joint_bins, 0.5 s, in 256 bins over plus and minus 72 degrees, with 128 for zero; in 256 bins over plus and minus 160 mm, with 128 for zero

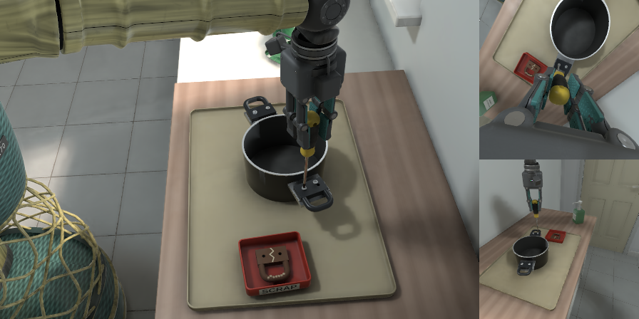R joints 140 11 37 75 148 77 87, 838 -64 242, 0 -1 -100, 81 59 0, 27. Torso joints 434. Camera 845 -688 836, -13 67 -73, 99 14 -5

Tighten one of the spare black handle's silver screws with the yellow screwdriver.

118 138 150 128 107 138 32 40 128
